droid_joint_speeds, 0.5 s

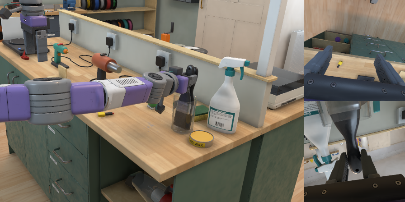R joints 34 74 58 49 25 7 -102, 816 -254 196, 95 29 -12, -30 96 1, 30. L joints -26 24 0 94 -19 73 34, 427 48 253, 0 0 -100, 0 100 0, 94. Torso joints 217. Camera 70 -953 539, 60 70 -39, 78 -63 6

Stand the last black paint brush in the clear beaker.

[0.01, 0.05, 0.03, -0.02, -0.02, 0.00, -0.03, 0.51, 0.00, 0.00, 0.00, 0.00, 0.00, 0.00, 0.00, 0.00, 0.000]
